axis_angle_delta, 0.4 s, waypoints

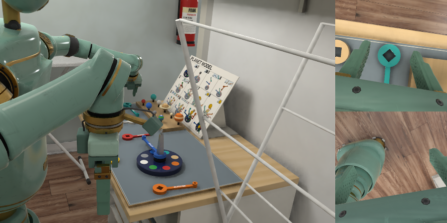R 338 -367 245, 0 0 -100, 0 -100 0, 110. L 417 690 72, -9 48 -87, 98 19 0, 62. Base. Camera 353 -890 601, 16 92 -36, 99 -15 7

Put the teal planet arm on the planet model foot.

right position: 0.0 0.0 0.0
left position: 0.2 0.1 -4.8; rotation: -0.52 0.32 -0.79 0.2
base: 0.0 0.0 0.0
